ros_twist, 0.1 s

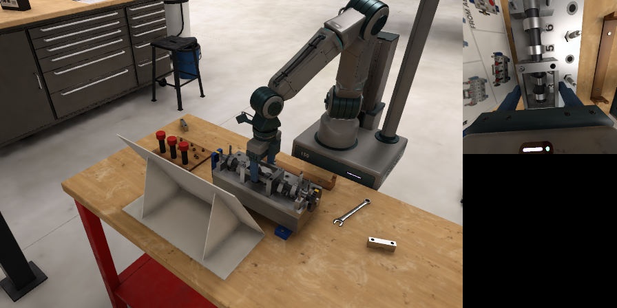R 508 -40 149, 0 0 -100, -100 -3 0, 77. Base. Camera 1190 402 783, -63 -52 -58, -64 77 0

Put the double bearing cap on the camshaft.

twist: {linear: {x: 0.000, y: 0.000, z: 0.000}, angular: {x: 0.00, y: 0.00, z: 0.00}}
gripper: {position: 0.084}
cmd_vel: {linear: {x: 0.000, y: 0.000}, angular: {z: 0.00}}
